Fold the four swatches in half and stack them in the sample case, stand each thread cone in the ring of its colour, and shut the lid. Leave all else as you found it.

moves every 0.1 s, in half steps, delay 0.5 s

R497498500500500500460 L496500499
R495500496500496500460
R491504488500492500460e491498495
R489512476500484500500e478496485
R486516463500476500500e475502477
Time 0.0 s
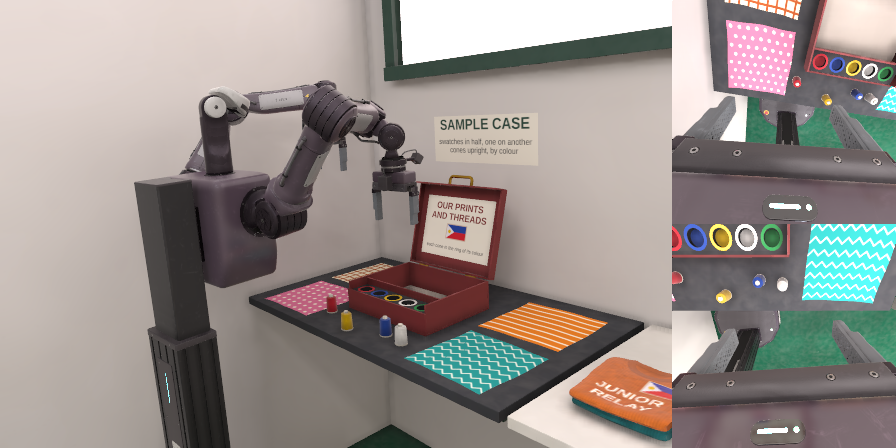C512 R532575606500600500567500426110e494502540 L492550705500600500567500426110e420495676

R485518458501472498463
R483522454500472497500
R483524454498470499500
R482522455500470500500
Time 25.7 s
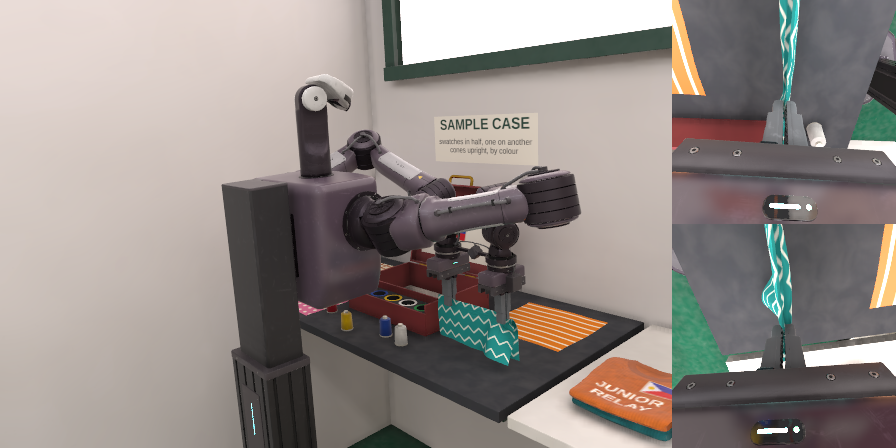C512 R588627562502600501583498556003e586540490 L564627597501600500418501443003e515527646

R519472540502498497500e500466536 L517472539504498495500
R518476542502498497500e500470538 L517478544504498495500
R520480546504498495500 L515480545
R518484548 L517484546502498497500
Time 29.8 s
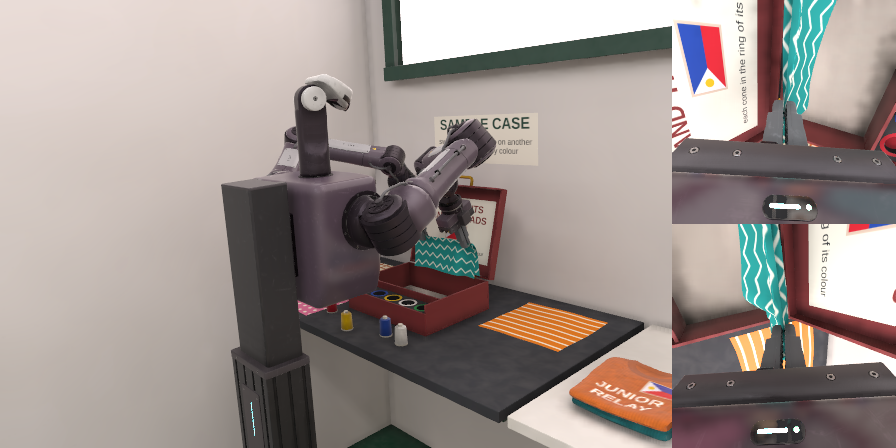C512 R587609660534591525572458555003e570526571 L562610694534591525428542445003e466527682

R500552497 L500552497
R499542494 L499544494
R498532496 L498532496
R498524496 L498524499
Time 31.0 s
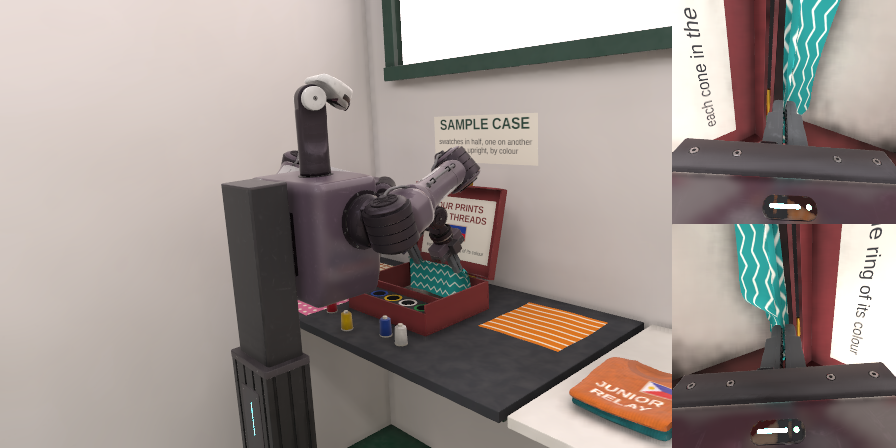C512 R585632670538588528570453553003e566541581 L559632703537588529430547446003e463543687

hold
hold
hold
R495504496 L495504496
R492510494501500498500 L492512494
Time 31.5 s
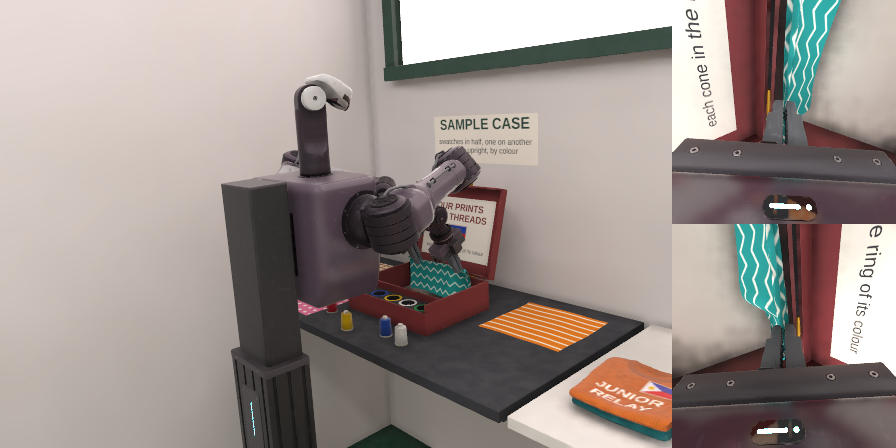C512 R585632669537588528570453553003e566541581 L559632703538588529430547446003e463543687

R489516489502500497500e506520502 L487516490501500498500
R486520486e508522499 L486518486502500497500
R479518481501500498500e507516498 L479518481502500497500
R475516477502500497500 L475516477
R471516475 L473516476501500498500
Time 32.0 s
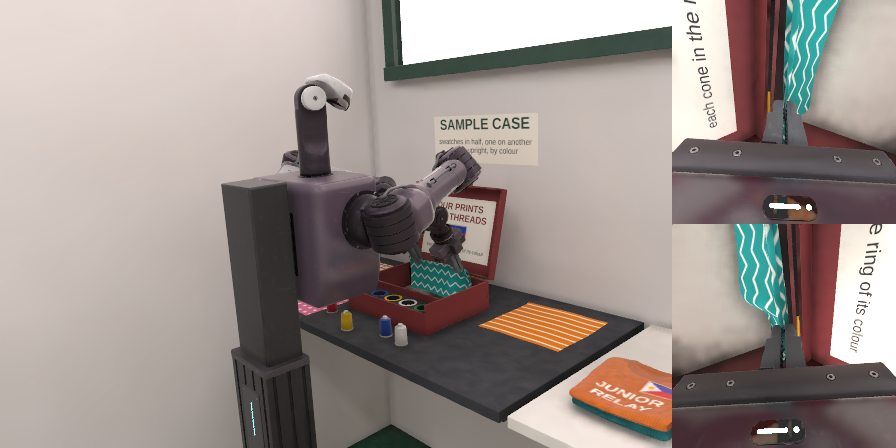C512 R585632669537588528570453553003e567541581 L559632703537588529430547446003e464543687

R471516475 L470516476e481522505
R475518477 L472518478
R475520477 L473520479
R475522477 L475522480
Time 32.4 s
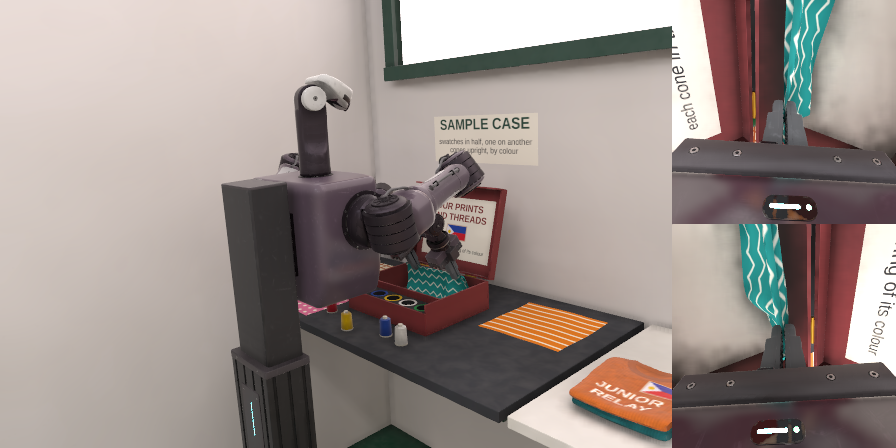C512 R581637666539587530569451553003e569544580 L555637700539587530431549447003e459546688

R476522479 L476522479
R476524479 L476522479
R478524480 L476522481
R479522481 L478522483
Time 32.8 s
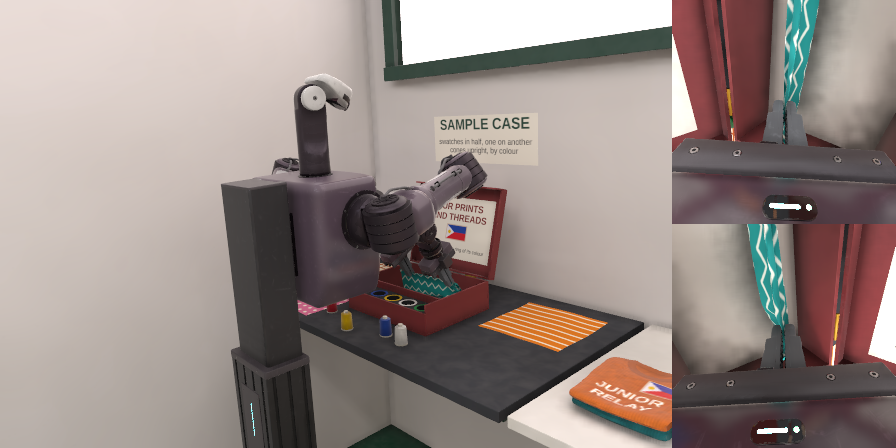C512 R575641662540587530569450552003e570545579 L549641695540587530431550447003e455550689

R482520484 L482520484
R486516486 L486516486e492520501
R490510490 L490510490e493520502
R494504495 L494504495
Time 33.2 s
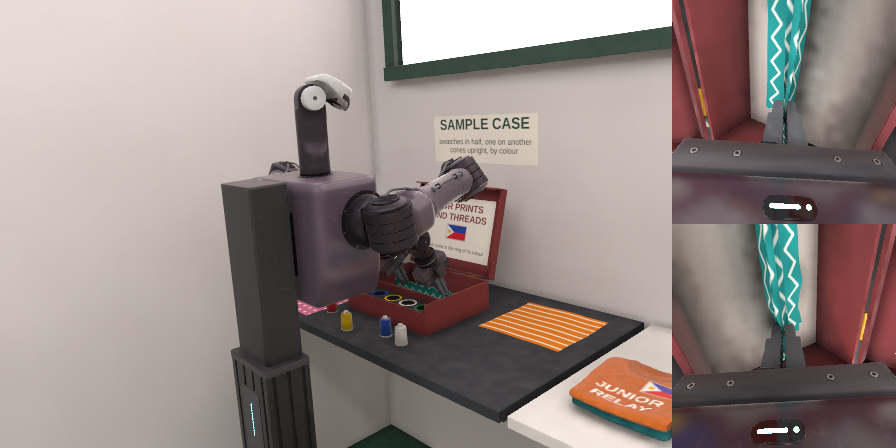C512 R570646658540587530569450552003e570547580 L545646691540587530431550447003e452552689

hold
hold
hold
hold
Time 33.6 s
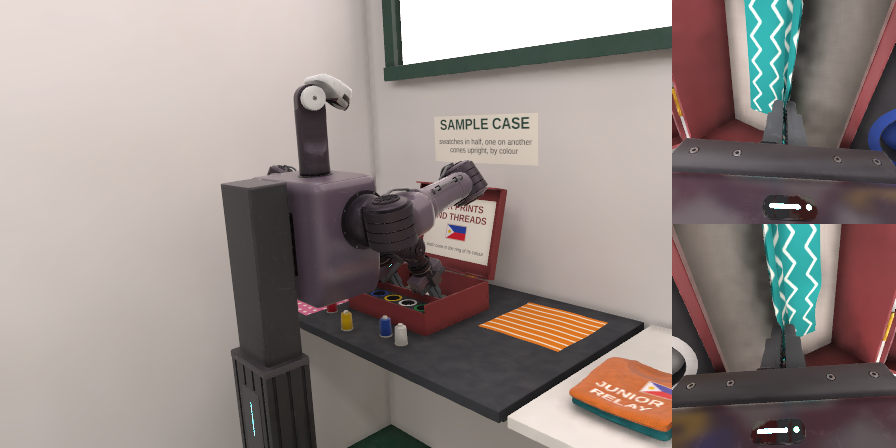C512 R566651655540587530569450552003e570550580 L540651688539587530431550447003e449556689

R498504493495500506500 L499502494497500508500
R495510491489500514500 L496508492490500515500
R495514491487500520500 L495512491485500519500
R493514489485500522500e500506500 L492514491484500520500
R492512491485500519500e495510506 L492512491487500520500
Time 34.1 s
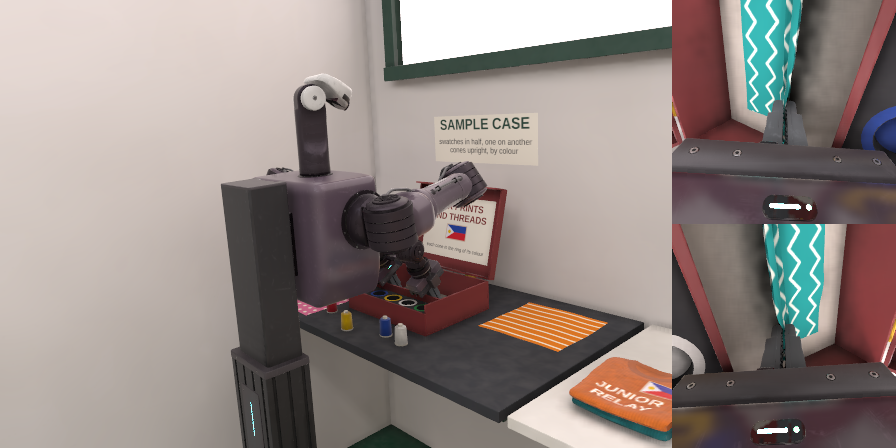C512 R566652655540587530569450552003e570550580 L540652688540587530431550447003e449556689

R492506494489500514525e496512505 L492506494490500515525
R497502495494500508500 L495502496494500508500
R498500496
hold
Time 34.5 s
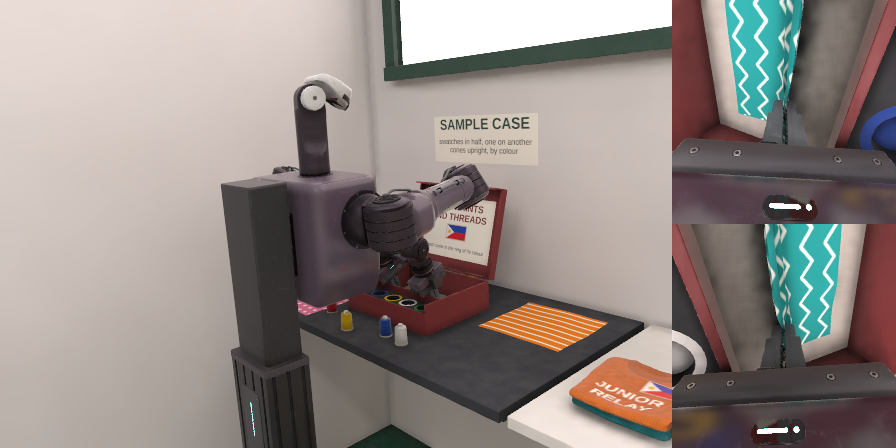C512 R565655653528594521575465557003e571551580 L539655687528594521426535443003e455555690

hold
hold
R500498497499500502500 L500500497499500502500
R493496492493500512500 L493498492491500511500
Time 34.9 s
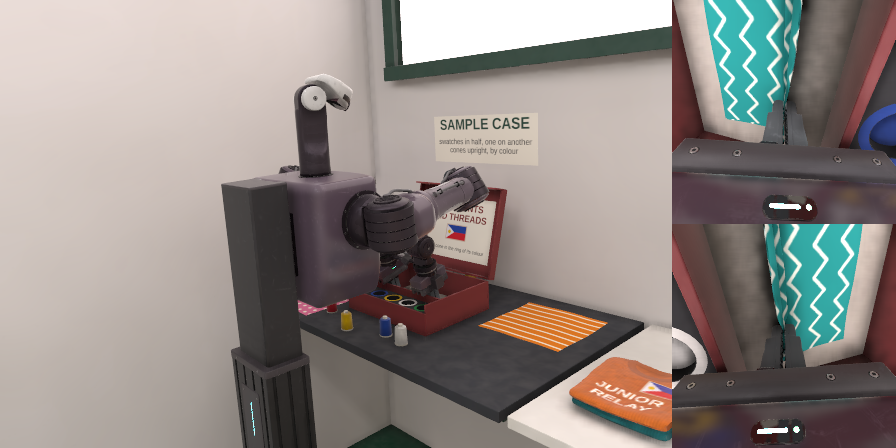C512 R564656653521597516577474558004e571553580 L538656686521597516423526441008e459555689

R489494489485500522500 L487494487484500520500
R488492486480500525500 L487490487482500526500
R486486486480500525500 L487484487482500526500
R487470490486500517500 L490468490488500516500
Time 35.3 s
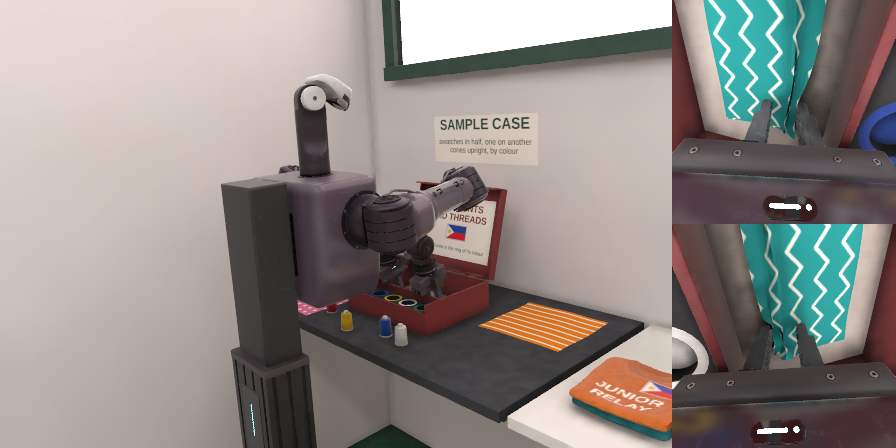C512 R564656653521597515577474559028e571553580 L538656686520597515423525441028e459555689

R495452493 L494452495495500506500e508476496
R497434495 L495434496
R499424494501500498512 L498424496500500500513
R500420497 L500420497e495456493
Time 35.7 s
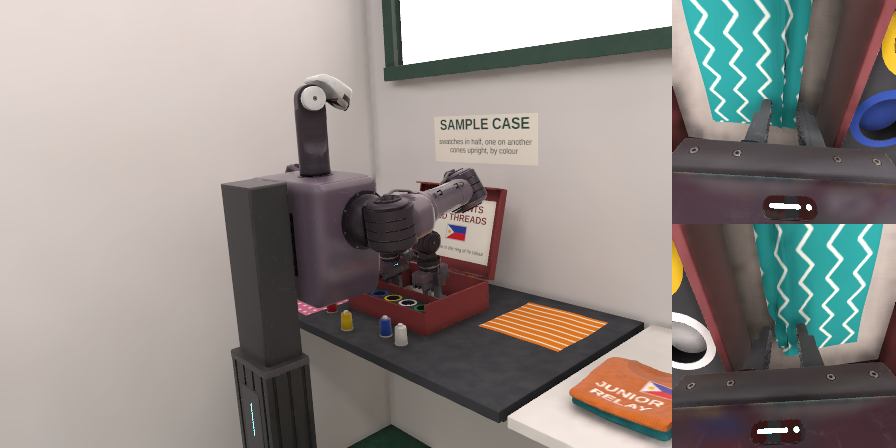C512 R561654650503600502579496561028e569554581 L536654684503600502421504439028e467553688

R500424497500500500537e488450496 L501424498500500500538e500448490
R500440497e487456497 L500440497e501456488
R500460497e488470499 L498460496e505468491
R500480497e490484503 L500478497
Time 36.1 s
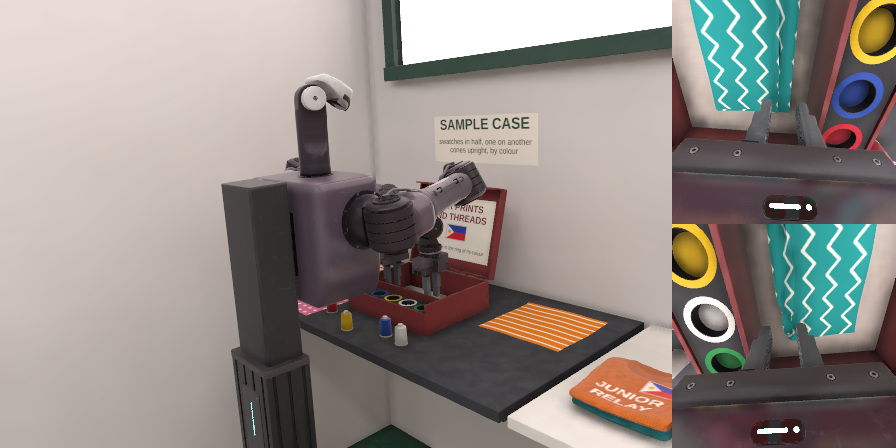C512 R560643650501600500579500561028e570549581 L535643684500600500420500439028e466549688

R500494497
hold
L501498498
hold
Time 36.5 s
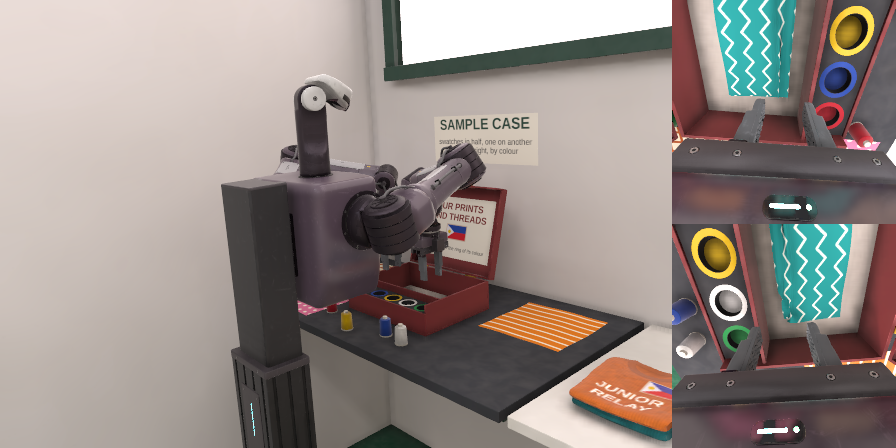C512 R560628650501600500579499561065e569537578 L535628683500600500421500439058e463538686

hold
hold
B506498499
B516494498
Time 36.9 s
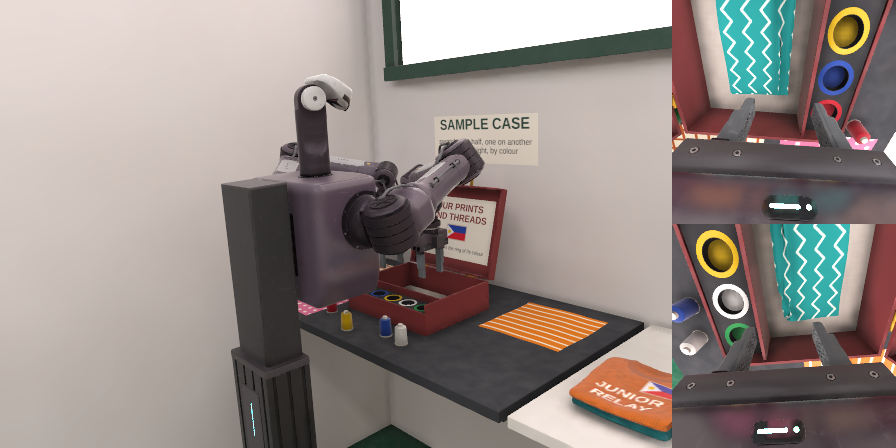C512 R560627650501600500579500561065e568536578 L535627684500600500421500439066e464537686

B527490497
B534488496
B538486495
B536487496
B530489497
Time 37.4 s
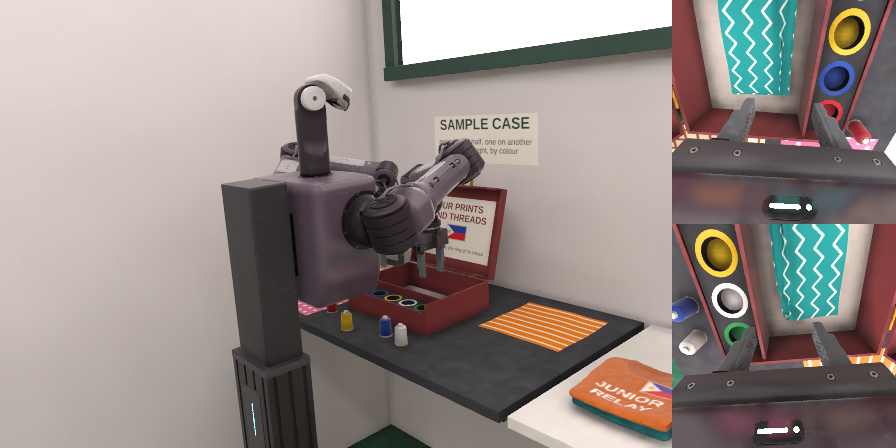C512 R561627650501600500580499561065e569536578 L536627684501600500420501440066e465537686

B522492497
B511496498
hold
hold
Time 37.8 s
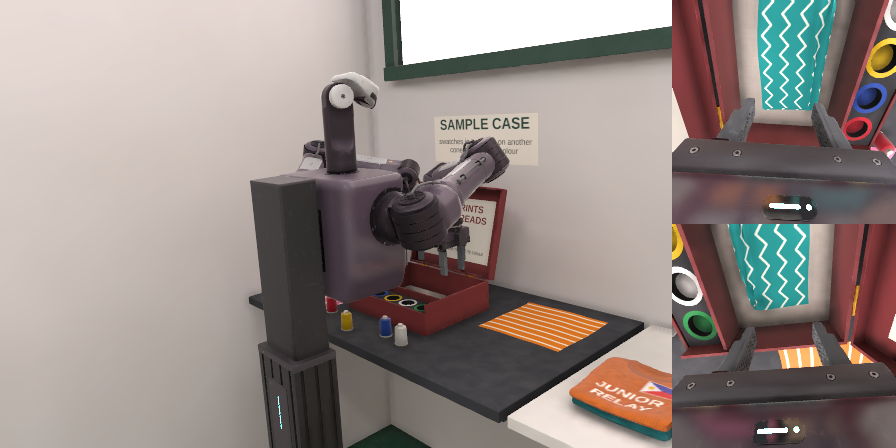C512 R580628654500600500580500560065e583537581 L555627688500600500420500441066e481537690

hold
hold
hold
hold
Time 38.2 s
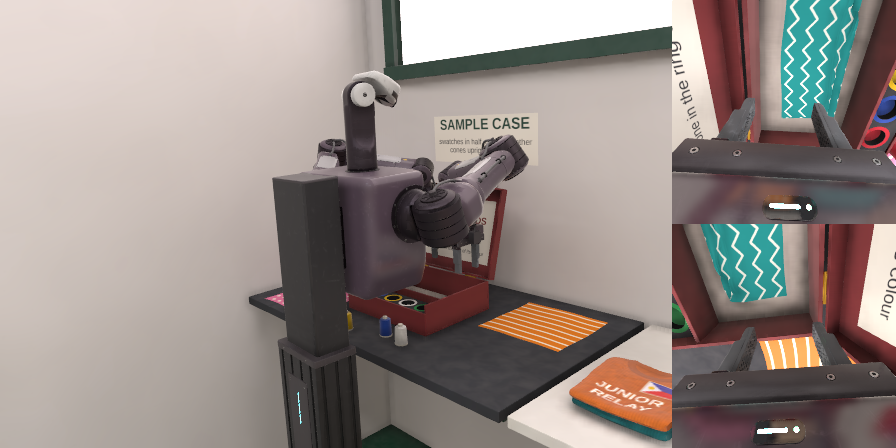C512 R588627655501600500581500559065e594536583 L563627690500600500419500441066e491537693

hold
hold
hold
R501498496 L501498496
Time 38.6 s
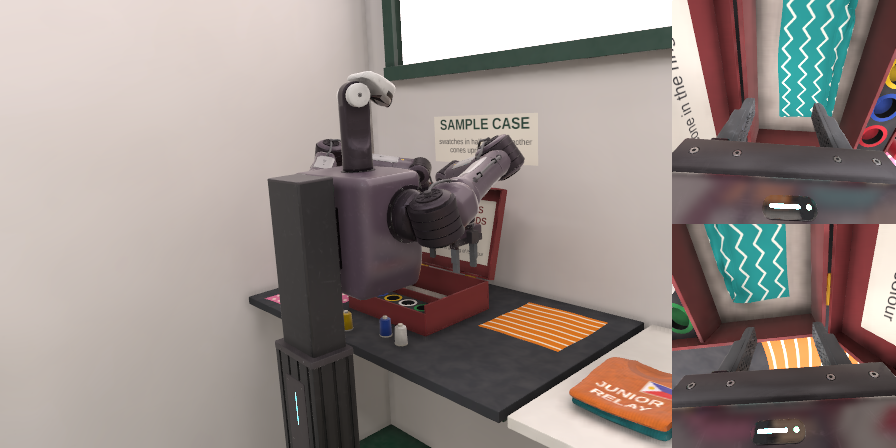C512 R587627655501600500581499559065e594536583 L562627690500600500419500441066e491537693

R506498489 L506498489
R512498481 L513498480
R520498472502500501500 L520498468
R527500463 L527500460
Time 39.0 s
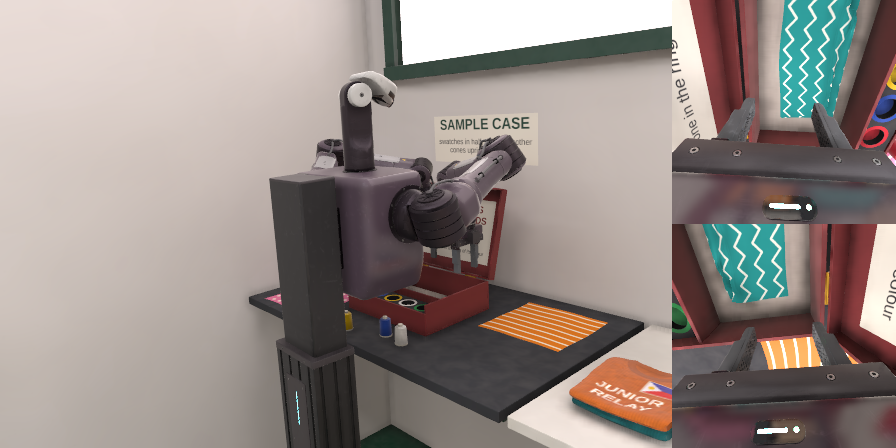C512 R587627655501600500581499559065e594536583 L563627690500600500419500441066e491537693

R533500455 L534500450
R538498449500498500500 L541498445500498500500
R545498443 L544498441e561492477
R549498442 L548498436500498500500e567478466
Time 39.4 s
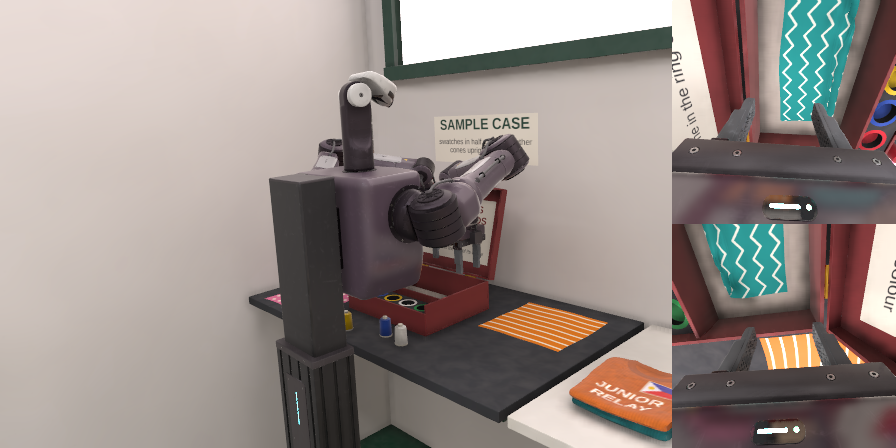C512 R590627652501600500581499559065e597536580 L566627686500600500419500441066e495537693

R550498440500498500500 L551498436e567482464
R550500440 L551498438e563494466
R549500442 L550498440
R550498443e518494455 L550498443
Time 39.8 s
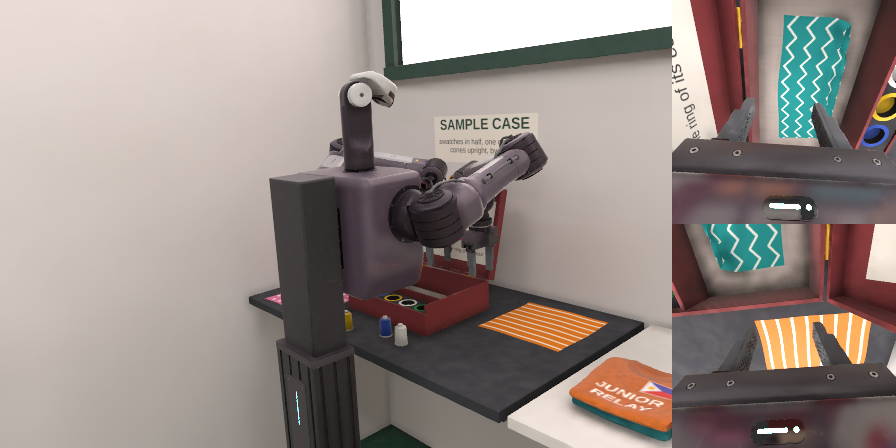C512 R597627643500600501580499560065e603535573 L573627676500600500420500440066e502537691

R556500442e513494457 L554500441
R560502443 L559502442
R563506443 L565506444
R566508445 L568508446
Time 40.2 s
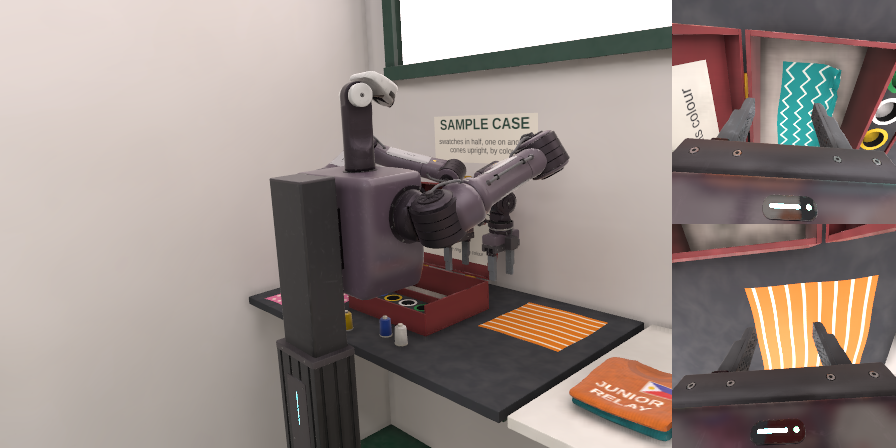C512 R610627629500600501580499561065e611534558 L586627661500600500420500440066e519533682

R567512451 L565512450
R563514458 L562514457501498498500
R553518468 L552518470
R544524476e504512508 L545526479
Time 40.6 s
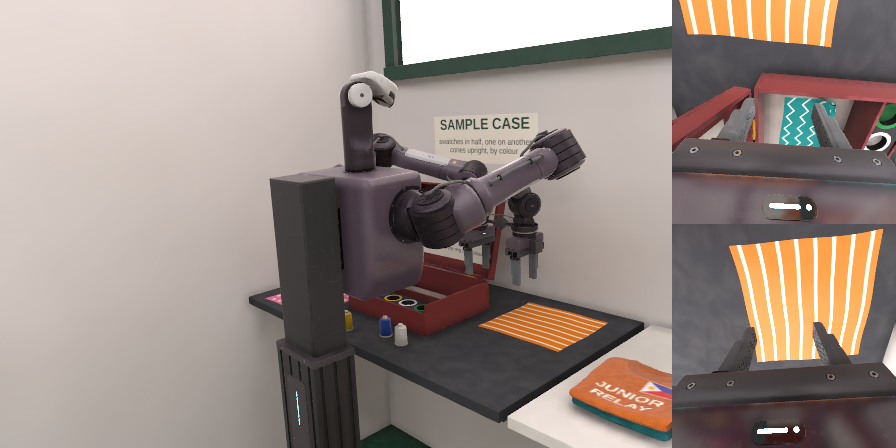C512 R624628617500600501580500561065e614533546 L600628649500600500420500440066e532536672

R537546486498500499500e508530516 L538546487
R531564494e512552517 L532564492
R519572495 L520570498
R510566497 L507566498
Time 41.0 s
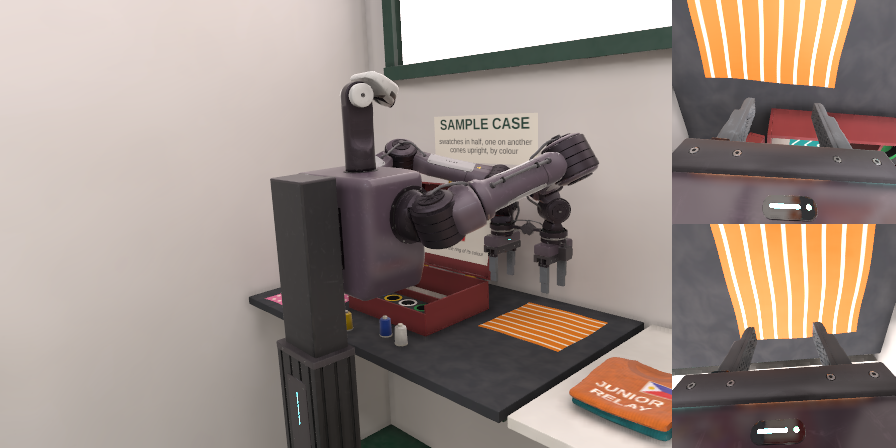C512 R637631608500600501580500560065e616535541 L612631640500600500421500439066e542539661

R500554500 L498556499
R494544501 L494546501
R496534499e503536510 L494534501
R498526499e502534507 L496524499
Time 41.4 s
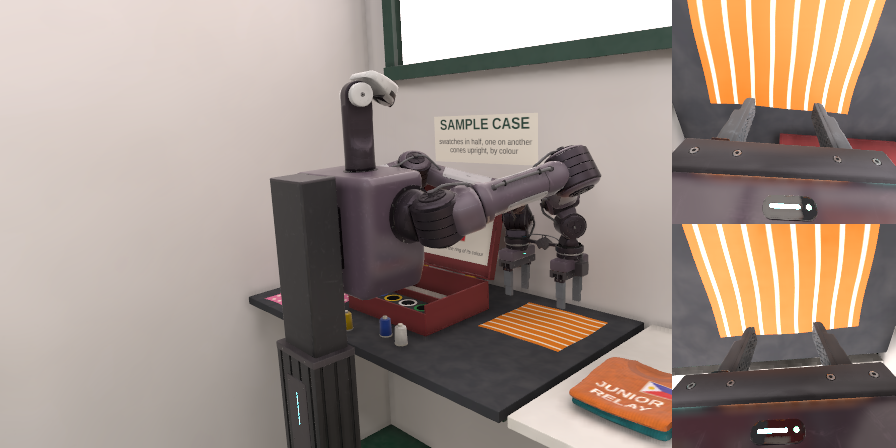C512 R645643605500600500580500560065e618541542 L621642637500600500421500439066e550548650

R498520499 L497518500
R497514500 L494516501
R496512502 L494514501
R497510500 L496510502
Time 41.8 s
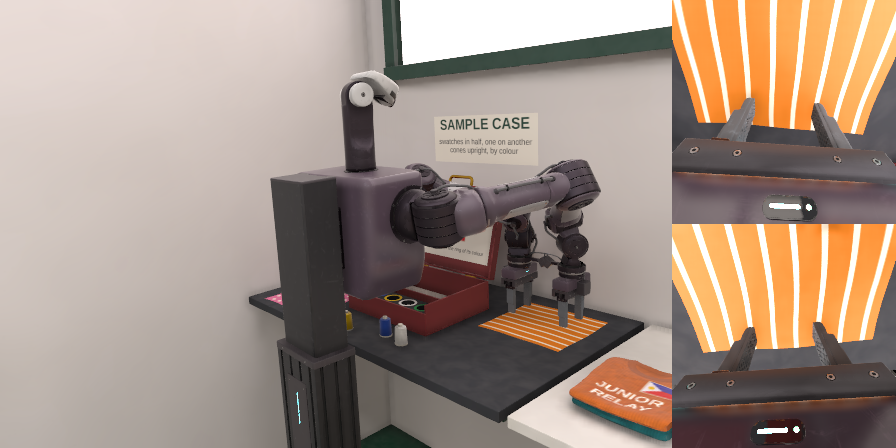C512 R646655605500600500580500561065e619551544 L622655637500600500421500439066e552558646

R497508500 L496508499
R497506500 L494506498
L494504501
hold
